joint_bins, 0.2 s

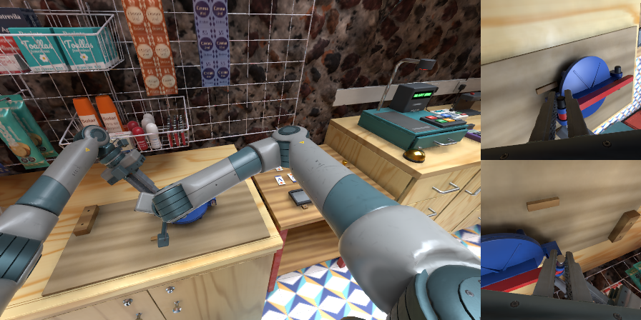R joints 84 24 -99 120 -148 77 -49, 648 12 82, 70 23 -68, 21 84 50, 15. L joints 71 6 -47 51 -100 103 23, 715 -1 85, -26 -45 -85, -21 -84 50, 15. Torso joints 694. Base. Camera 136 -41 583, 72 -38 -57, -47 -88 0

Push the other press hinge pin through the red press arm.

128 128 128 128 128 128 128 0 128 128 128 127 128 128 127 0 128 128 128 128
